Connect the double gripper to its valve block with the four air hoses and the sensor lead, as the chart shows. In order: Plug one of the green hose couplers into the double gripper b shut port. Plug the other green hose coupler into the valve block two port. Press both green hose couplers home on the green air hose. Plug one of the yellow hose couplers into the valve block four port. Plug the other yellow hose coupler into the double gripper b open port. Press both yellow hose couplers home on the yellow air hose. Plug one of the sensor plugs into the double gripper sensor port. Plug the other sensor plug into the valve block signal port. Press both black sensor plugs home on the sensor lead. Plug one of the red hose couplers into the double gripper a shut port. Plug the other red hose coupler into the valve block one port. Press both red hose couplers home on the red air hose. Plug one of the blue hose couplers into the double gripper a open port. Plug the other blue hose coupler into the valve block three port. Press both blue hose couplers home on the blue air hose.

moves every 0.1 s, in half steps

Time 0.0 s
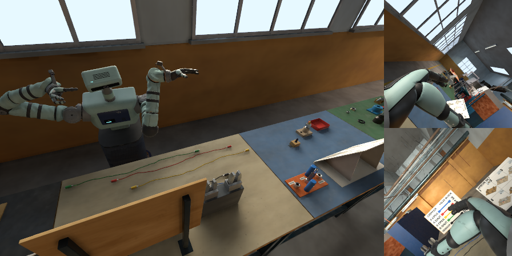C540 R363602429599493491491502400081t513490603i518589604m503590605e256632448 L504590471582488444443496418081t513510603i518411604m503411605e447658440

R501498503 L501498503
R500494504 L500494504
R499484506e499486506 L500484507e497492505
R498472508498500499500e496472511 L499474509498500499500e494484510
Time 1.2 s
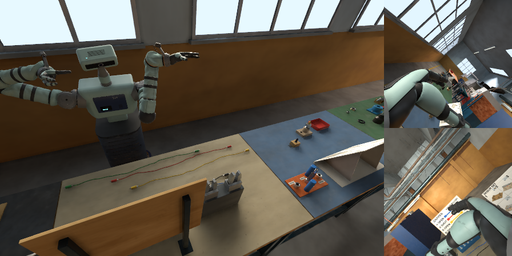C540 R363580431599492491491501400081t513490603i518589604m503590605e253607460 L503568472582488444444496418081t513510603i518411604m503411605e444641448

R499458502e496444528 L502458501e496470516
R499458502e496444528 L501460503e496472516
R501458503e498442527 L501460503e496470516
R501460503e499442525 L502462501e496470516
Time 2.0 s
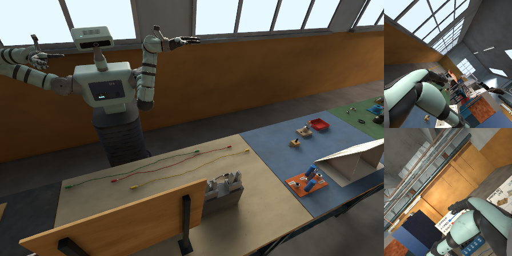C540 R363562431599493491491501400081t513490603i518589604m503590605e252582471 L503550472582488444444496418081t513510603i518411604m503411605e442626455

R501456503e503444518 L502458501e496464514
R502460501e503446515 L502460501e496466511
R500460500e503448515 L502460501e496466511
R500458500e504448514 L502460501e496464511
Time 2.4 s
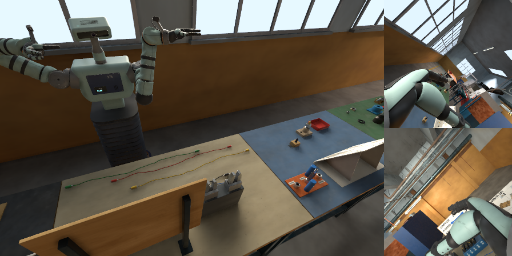C540 R363553430599492491491501400081t513490603i518589604m503590605e252570475 L503541471582488444444496418081t513510603i518411604m503411605e441618457

R502460501e503448511 L500460500e497466510
R502464501e503452506 L501464498e497468510
R501468503e501456503 L502470501e495474509
R501478503e500466500 L502480501e495482509
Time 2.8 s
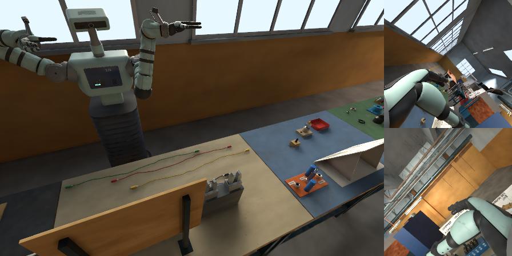C540 R363546430599492491491501400081t513490603i518589604m503590605e253560477 L503534471582488444444496418081t513510603i518411604m503411605e440610460

R502488501502500501500e501482498 L502490501502500501500
R502496501
hold
hold
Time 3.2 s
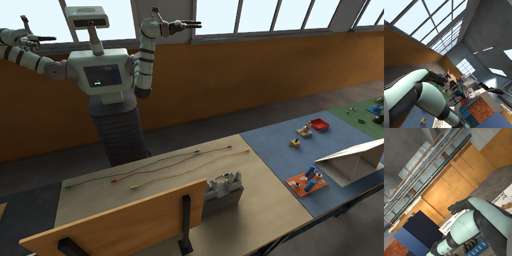C540 R363546429599493491491502400081t513490603i518589604m503590605e253558476 L504534470582489444444496418081t513510603i518411604m503411605e439610460

hold
hold
B502502500
B508507501
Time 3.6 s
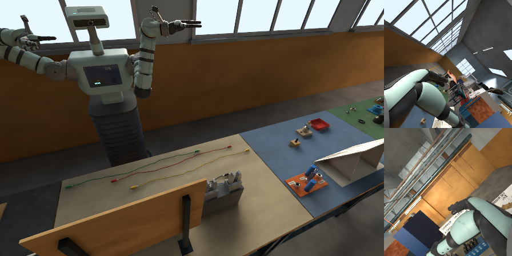C540 R363546430599493491491502400081t513490603i518589604m503590605e253558476 L504534471582488444444496418081t513510603i518411604m503411605e440610460

B516515501
B524522502
B530528502
B536534503
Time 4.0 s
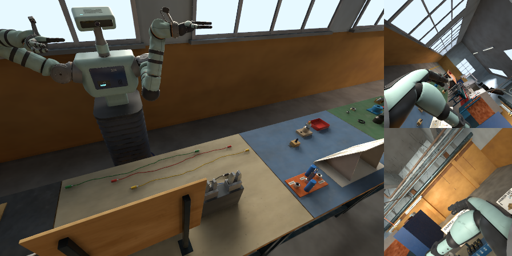C540 R378546422599493491491502400081t513490603i518589604m503590605e266557470 L518534464583489445444496417081t513510603i518411604m503411605e453610454

B541539503
B545542503
B547543504
B547544504
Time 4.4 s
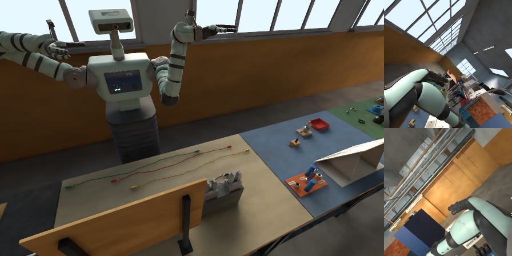C540 R401546411599493492492502400081t513490603i518589604m503590605e290557456 L541534454583489446445496417081t513510603i518411604m503411605e477610443

B547544504
B545543504
B542540503
B538535503
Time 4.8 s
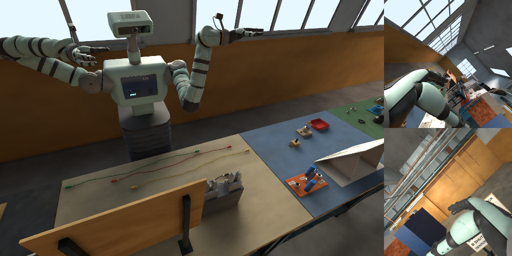C540 R431546397600493493494502400081t513490603i518589604m503590605e315558443 L570534442584489447446496416081t513510603i518411604m503411605e502609432

B532530503
B525524502
B518517501
B511509501
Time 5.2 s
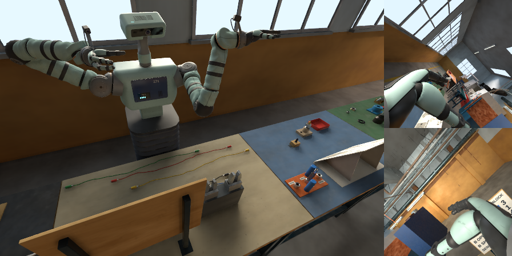C540 R444546392600493494494502400081t513490603i518589604m503590605e330558435 L582535438584489447446496416081t513510603i518411604m503411605e517609425

hold
hold
hold
hold
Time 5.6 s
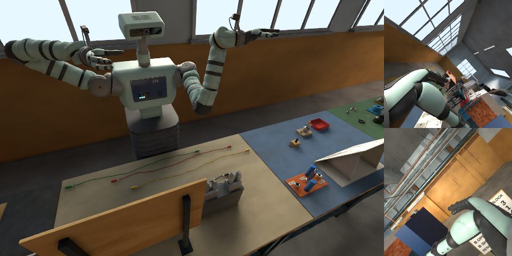C540 R442545392600493494494502400081t513490603i518589604m503590605e331558434 L581533438584488447446496416081t513510603i518411604m503411605e518609425

hold
hold
hold
hold
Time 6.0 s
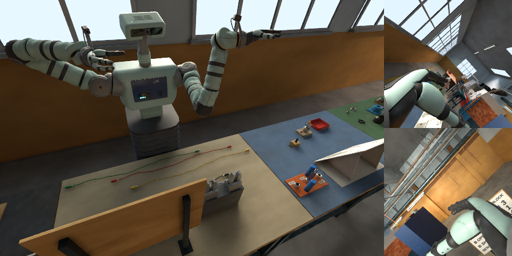C540 R444546391600493494494502400081t513490603i518589604m503590605e331557434 L582534437584489447446496416081t513510603i518411604m503411605e518609425

hold
hold
E498505
E490526
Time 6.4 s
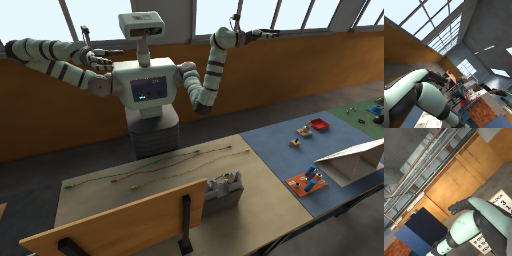C540 R443546392600493494494502400081t513490603i518589604m503590605e331558434 L582534438584489447446496416081t513510603i518411604m503411605e518609425

E478555
E469579
E467585
E474568
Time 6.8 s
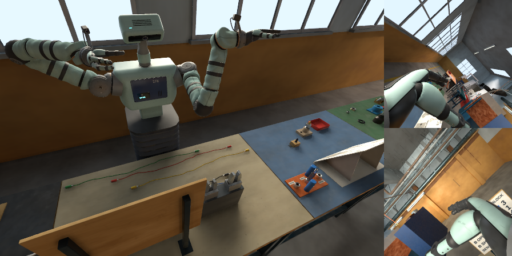C540 R443546391600493494494502400081t513490603i518589604m503590605e331558435 L582534437584489447446496416081t513510603i518411604m503411605e518609425

hold
hold
hold
hold
hold
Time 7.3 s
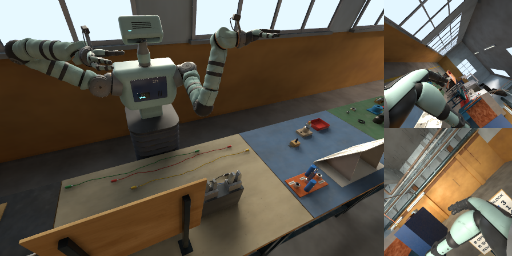C540 R443546391600493494494502400081t513490603i518589604m503590605e331558434 L582534437584489447446496416081t513510603i518411604m503411605e518609425

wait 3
Li499500500m500510501
Li497500500m500536490
Li496500500m501550470
Li496500500m502538462
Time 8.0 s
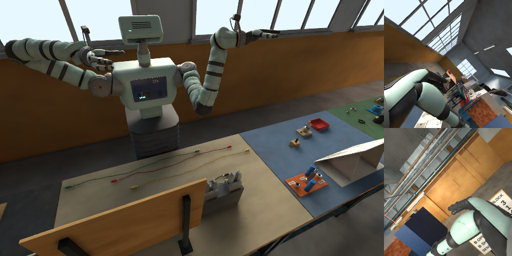C540 R443546392600493494494502400081t513490603i518589604m503590605e331558434 L582534437584489447446496416075t513510603i516411604m503435602e518609425

Lm502518470
hold
Lm500502494
Lm500501496
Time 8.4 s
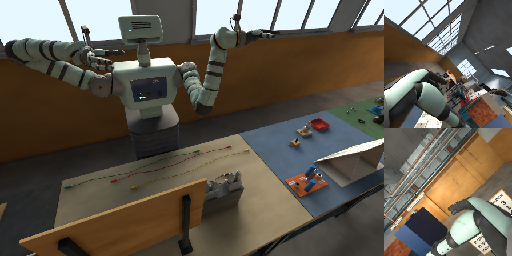C540 R443546391600493494494502400081t513490603i518589604m503590605e331558434 L582534437584489447446496416060t513511603i513412604m505463566e518609425

Lm500500497
Ri498500500m500490501 Lm500500498
Ri497500500m500463490
Ri496500500m501450470
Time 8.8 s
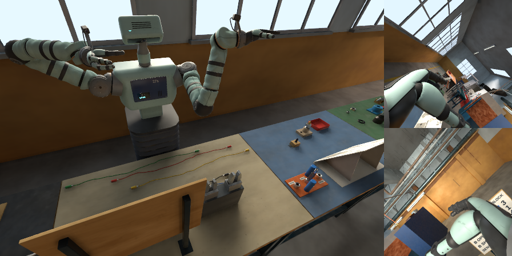C540 R443546391600493494494502400081t513490603i517589604m503584606e331558434 L582534437584489447446496416060t513511603i513412604m505463563e518609425

Ri497500500m502462462
Rm502482470
Ri499500500
Rm500498494
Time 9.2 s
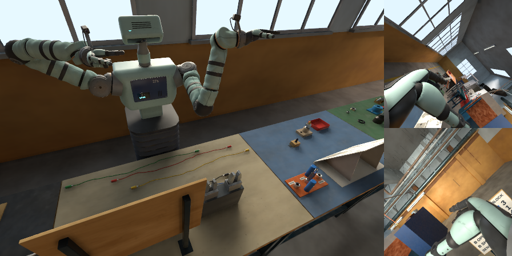C540 R443546391600493494494502400061t513489603i513589604m505537567e331558434 L582534437584489447446496416060t513511603i513412604m505463563e518609425

Rm500500495
hold
Rm500500498 L502496512501494498500
L501492524500486494500
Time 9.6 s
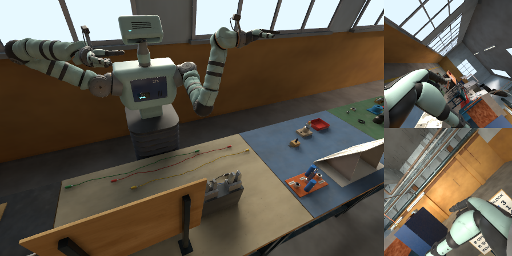C540 R443546391600493494494502400061t513489603i513589604m505537562e331558434 L582534438585488449448497415060t513511603i513412604m505463563e519610425

L499488539500476489500e511514505
L495482554501464483500e512518507
L485474563502456475500e521524511
L472466568507450466500e528530516
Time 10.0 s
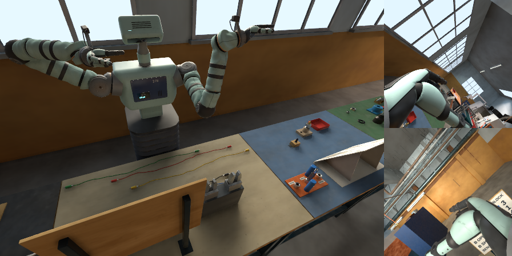C540 R443545391600493494494502400061t513489603i513589604m505537562e331557434 L581530447592480467467502406060t513511603i513412604m505463563e522613427

L456458566513444458500e533534520
L436448551519440449500e538538524
L415442528529440440500e542542530
L398442495542442435500e546546536
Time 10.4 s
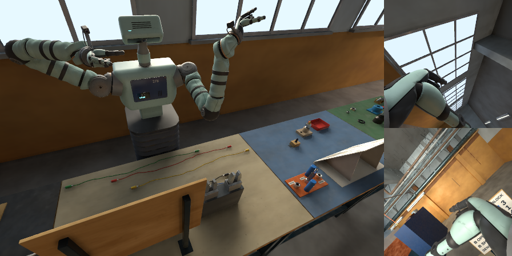C540 R443546392600493494494502400061t513489603i513589604m505537562e331557434 L566518461584445504518520404060t513511603i513412604m505463563e529621431

L389450454556444432500e548548541
L392468410572450435500e551550549
L412494367587454445500e554550559
L443530334599456459500e555548566
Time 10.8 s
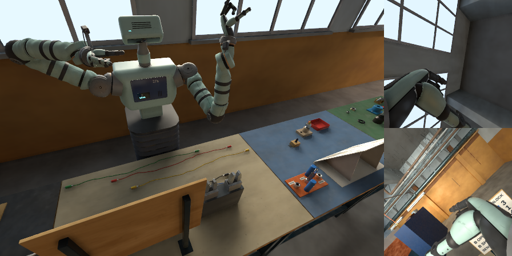C540 R443546391600493494494502400061t513489603i513589604m505537562e331557435 L542511441550414491565544438060t513511603i513412604m505463563e538631440

L482568317606456474500
L528606321608454495500e551544575
L566640344602450514500e542542576
L591666379592444529500e529544572
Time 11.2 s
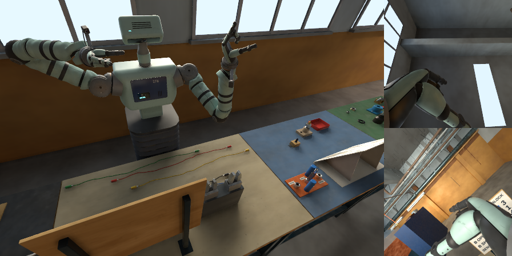C540 R443546392600493494494502400061t513489603i513589604m505537562e331558435 L546534401557437447577563509060t513511603i513412604m505463563e547641455

L585686418581440535500e508548564
L564696455568440539500e488554551
L543696490559438540500e470558542
L527686524550438536500e461558538
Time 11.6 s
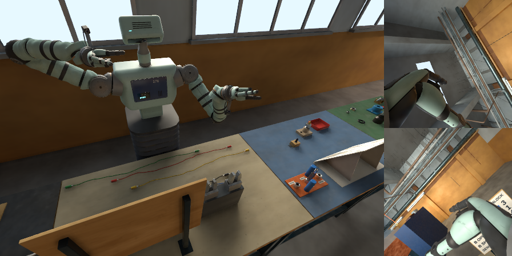C540 R443546392600493494494502400061t513489603i513589604m505537562e331558434 L563578389591485461540558570060t513510603i513412604m505463563e544654467

L512672555544438531500e455556540
L496672578538440533500e446558547
L472692588533452542500e432564565
L447712582528472553500e421566587
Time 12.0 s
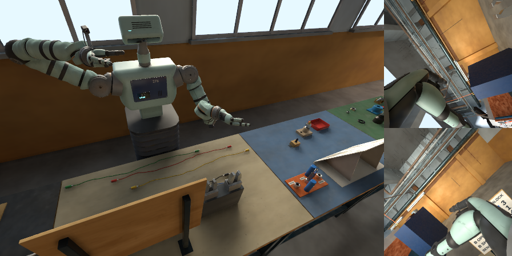C540 R443546391600493494494502400061t513489603i513589604m505537562e331557434 L562620405599516500494538592060t513510603i513412604m505463563e533667480

L429708573521488559500e416556593
L421684571516492561500e417542591
L418656572513492557500e422528585
L420626573512490550500e428518576
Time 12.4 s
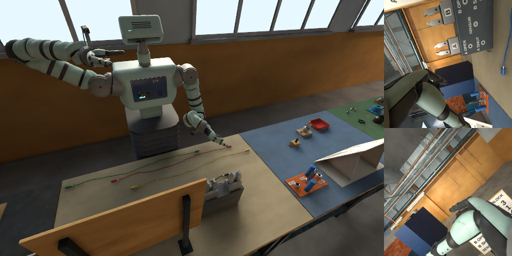C540 R443546392600493494494502400061t513489603i513589604m505537562e331557434 L547658419586550510477521595060t513510603i513412604m505463563e517676502

L428602570510488543500e434510566
L436578562508488538500e443504554
L446558551507490531500e452500543
L460540540506492522500e464498530
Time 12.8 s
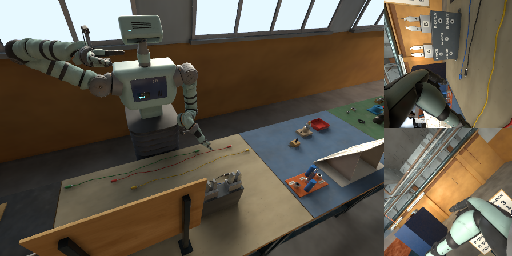C540 R443546392600493494494502400061t513489603i513589604m505537562e331558434 L530682435565573521465505593060t513510603i513412604m505463563e505677515

L473524528505494515500e475498520
L486512514503498510500e485498509
Le496500500
hold
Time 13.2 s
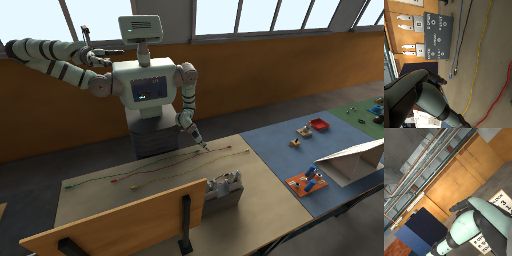C540 R443546392600493494494502400061t513489603i513589604m505537562e331558434 L526685439558578524462500593060t513510603i513412604m505463563e502677518

hold
hold
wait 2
L503496503
hold
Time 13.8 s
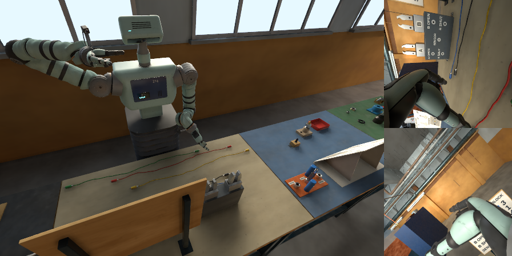C540 R443546392600493494494502400061t513489603i513589604m505537562e331558434 L526685439558578524462500593060t513510603i513412604m505463563e502677518

L502496501
hold
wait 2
R502500501503500499500
R501504498510496497500
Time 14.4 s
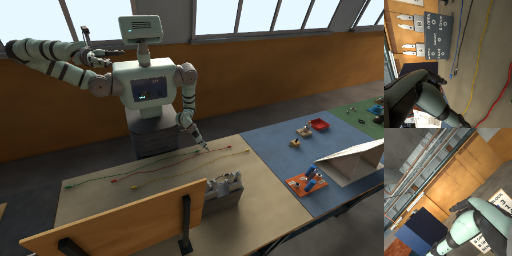C540 R443546392600492494495504400061t513489603i513589604m505537562e331558434 L526685439558578524462500593060t513510603i513412604m505463563e502677518

R498512495518492494500
R495520491528488490500
R494526489541484484500
R494528489552480478500
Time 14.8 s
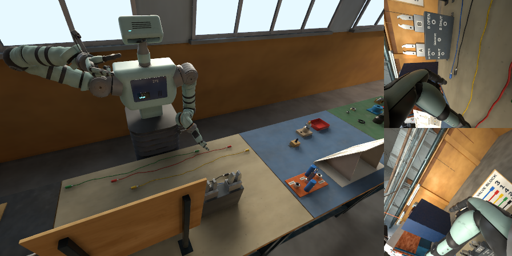C540 R442551390598483502507530405061t513489603i513589604m505537562e329563431 L526685439558578524462500593060t513510603i513412604m505463563e502677518

R494528489559476472500
R493524491565470464500
R487516488574468452500
R482508480579468444500e484570470
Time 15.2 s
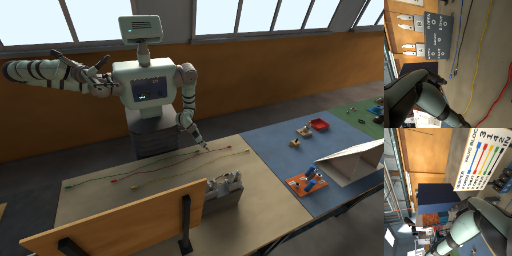C540 R438555387586450505542566437061t513489603i513589604m505537562e325575425 L526685439558578524462500593060t513510603i513412604m505463563e502677518

R474502468583470435500e488580467
R464502451587476425500e491588468
R453510429592482419500e496590472
R444528410595488416500e501598477
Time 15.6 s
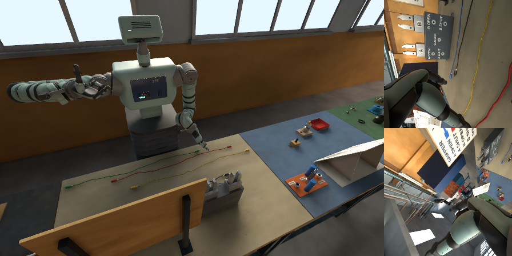C540 R427556372545417469586550492061t513489603i513589604m505537562e323594418 L526685439558578524462500593060t513510603i513412604m505463563e502677518

R440556393599498417500e508602480
R441594385602506421500e512596487
R446636389604514426500e518594492
R445682402611522431500e524608505
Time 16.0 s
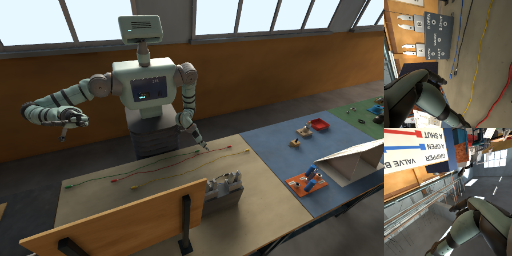C540 R414577347503444417600497505061t513489603i513589604m505537562e326617415 L526685439558578524462500593060t513510603i513412604m505463563e502677518

R429720425609534435500e526630532
R402728464596548444500e526636567
R379720504581558455500e523626596
R372706538572560467500e525606612
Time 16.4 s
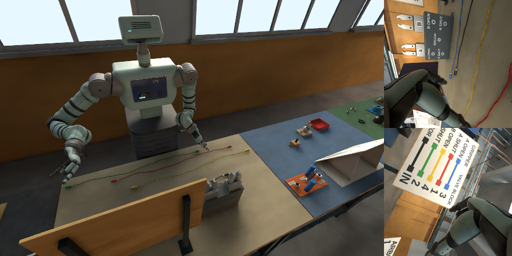C540 R388636338459528413581467451061t513489603i513589604m505537562e331645429 L526685439558578524462500593060t513510603i513412604m505463563e502677518

R380690565567558474500e529586618
R392668583560554479500e533566613
R408642592554548485500e533550604
R423616592545542490500e533536589
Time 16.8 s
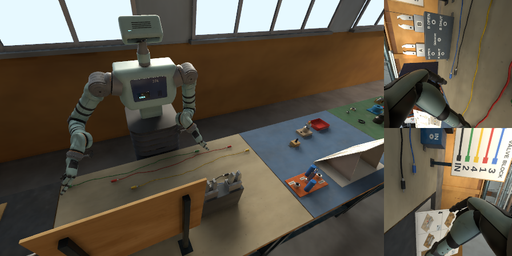C540 R366673358441566454551486415061t513489603i513589604m505537562e338660454 L526685439558578524462500593060t513510603i513412604m505463563e502677518

R441586580535534493500e527522572
R457556562526524495500e521514550
R473530539515516500500e513508531
R489510517506508500500e508504512
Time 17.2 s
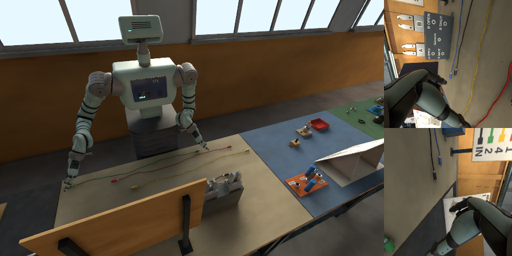C540 R358685371438574475537499407061t513489603i513589604m505537562e342664466 L526685439558578524462500593060t513510603i513412604m505463563e502677518

hold
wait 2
R500496500
hold
R500494500
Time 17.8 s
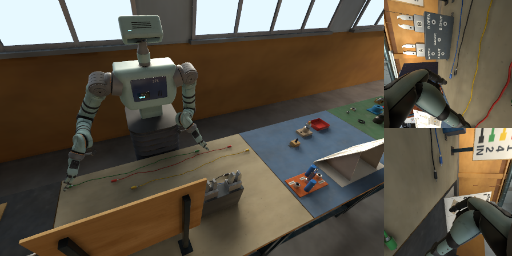C540 R357686371438574475537500407061t513489603i513589604m505537562e342664467 L526685439558578524462500593060t513510603i513412604m505463563e502677518

hold
R502494501
R502496501
hold
Rt500501500i500499500 Lt500499500i500501500
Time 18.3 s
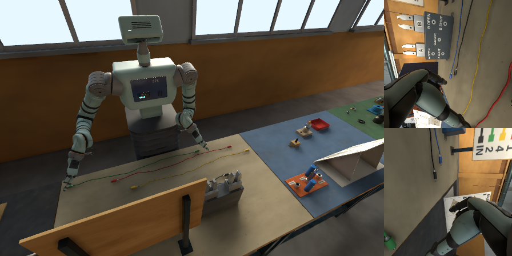C540 R357685371438574475537500407061t513489603i513589604m505537562e342664467 L526685439558578524462500593060t513510603i513412604m505463563e502677518

R495506507t500506501i500494501 L495508507t500494501i500507501
R487520512t500512501i500489501 L487522512t500488501i500512501
R482526517t500515501i500485501 L481528516t500485501i500510500
R482528518t500513500i500486500 L480528518t500487500
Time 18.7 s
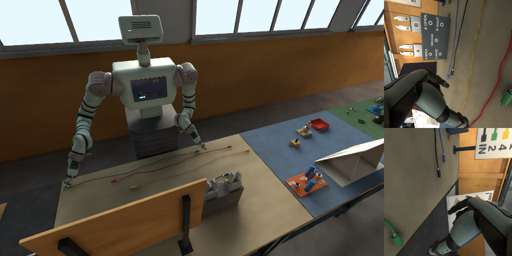C540 R355689373438574475537500407044t513500605i513578605m505537562e341662470 L523689441559577524462500593043t513500605i513425606m505463563e502676521

R481528516t500512500i500487500 L481528516t500488500i500506499
R481528514502498501500t500513500i500488500 L481530516t500487500i500509500
R481528516t500513500i500489500 L481530516t500488500i500510500
R482528517t500505500i500495500 L481530514t500490500i500511500
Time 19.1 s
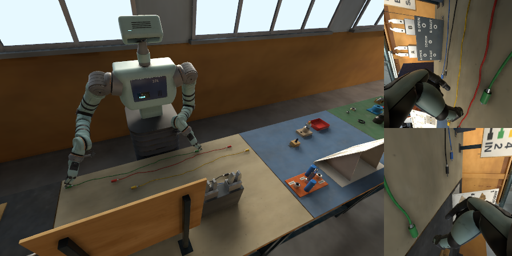C540 R350696376438574475538501407021t513515605i513562605m505537562e339659475 L519696445559577524462500593024t513485605i513434606m505463563e501675526

R482528517t500498500i499500500 L481530516t500496499i500507499e501496513
R483528515t500501500i500498500 L482528517t500502500i500502500e501496513
R487518510t500507499i500492499 L489520511t500499500i500502500e499496508
R496504505t502524493i503477493m500500498 L497506503t501487497i502515496m500500499e499498502
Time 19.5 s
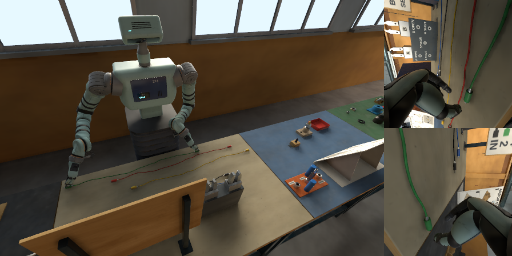C540 R347702379438574475538501407019t513516605i513560605m505537562e338658479 L515702448559577524462500593018t513482604i513440605m505464562e501674530

Rt500502500i500499500m500500501 L500500500t500501500i500501500e498500499
R503498499t499497501m500500501 Lt499501500i499498500m500500501e499500497
Ri498512503m500500501 Lm500500501
Lt500501501
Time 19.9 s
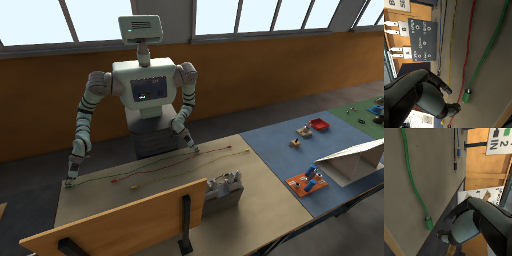C540 R346702380438574475538501407011t513522604i513556605m505536563e338658479 L514702448558578524462500593014t513479604i513442605m505464563e501674530

Rt500498500
R503510499499500502500 L502510501500498500500
R503526499 L503526499
R503528499 L503528499
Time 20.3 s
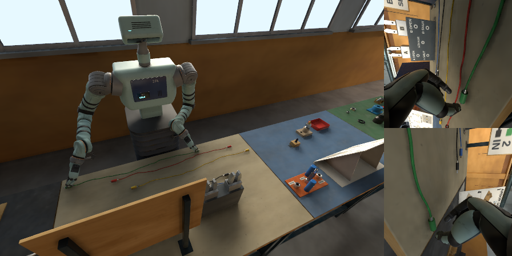C540 R346705380437574475538501407014t512521604i513558605m505537562e340659479 L514704448558577524461500592015t513480605i513442605m505464563e501674529

R503522499 L501522498
R503516499 L500518500
R502514501 L502516501
R502508501 L502510501
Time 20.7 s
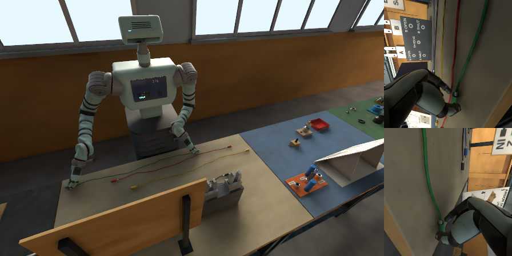C540 R346710379437574475538501407014t512521604i513558605m505537562e341660479 L515710448558577524461500592014t513479605i513442605m505464563e502674529

hold
hold
R500498500
hold
hold
L501500498
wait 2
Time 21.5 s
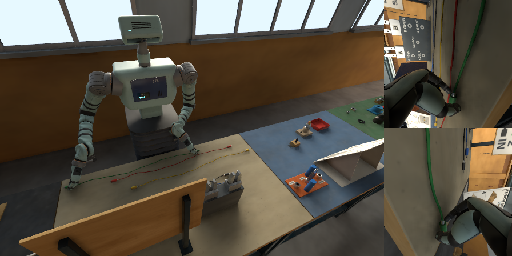C540 R346711380437574475538501407014t512521604i513558605m505537562e342660479 L514711448558577524461500592015t512480605i513442605m505464563e502674529

Rt500501500 L503498499t500497499
Rt500504500i500496500 Lt500493499i500504500
Lt500494500
Rt500504500i500496500 Li500504500
Rt500503500i500496500 Lt500497500i500504500
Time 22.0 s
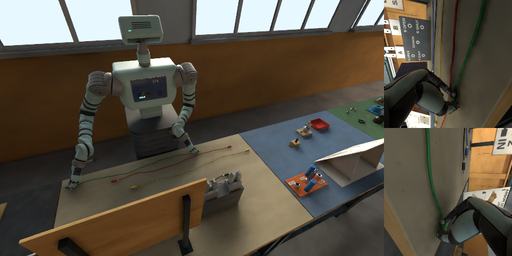C540 R346711379437574475538501407008t513524604i513554605m505536562e342660479 L515711448558577524461500592007t512474605i513445605m505464563e502674529

Rt500503500i500496500 Lt500496500i500504500
Rt500503500i500495500 Lt500495500i500504500
Rt500503500i501495500 Li500505500
Rt500499500i500499500 Lt501496499i501505499m500500499
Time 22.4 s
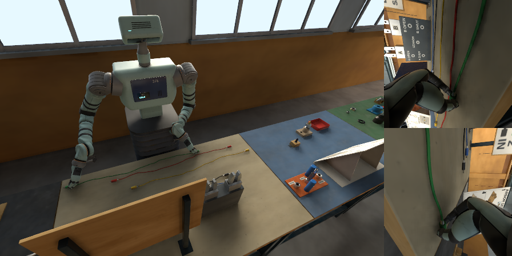C540 R346711379437574475538501407004t513527604i513551606m505536562e342660479 L515711448558577524461500592003t512471605i513448606m505464563e502674529

Rt501506498i501494497m500500499 Lt502490496i502510496m500500497
Rt501512496i502488495m500500497 Lt502484493i503515493
Rt502516494i503485494 Li502514494m500500497
Ri502487495m500500497 Lt501484494i502515495m500500497
